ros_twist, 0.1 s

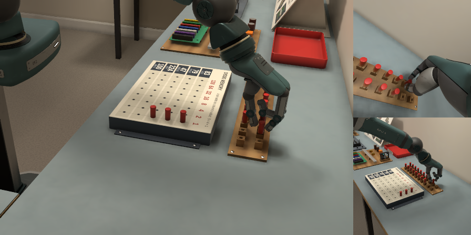R 709 -242 45, 0 0 -100, 93 -37 0, 5, tips 15 33 124, 16 61 126, 6 43 74. Camera 631 -936 447, -11 86 -51, 99 15 4

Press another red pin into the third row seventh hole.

twist: {linear: {x: 0.000, y: 0.000, z: 0.000}, angular: {x: 0.00, y: 0.00, z: 0.00}}
gripper: {position: 0.000}
thumb: {thumb_x: 0.000, thumb_y: 0.000, thumb_z: 0.000}
index: {index_x: 0.000, index_y: 0.000, index_z: 0.000}
middle: {middle_x: 0.000, middle_y: 0.000, middle_z: 0.000}
